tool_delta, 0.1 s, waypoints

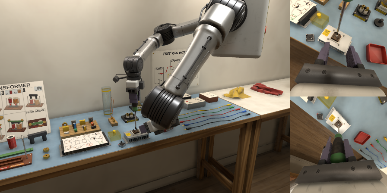R -59 364 1024, 0 100 0, 23 0 97, 29. L -4 495 980, -60 53 60, 71 0 71, 47. Base. Camera 1398, -1 32 95, 100 2 0

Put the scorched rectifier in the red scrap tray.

R500499500500500554471 L501501500501500500500 B500500500
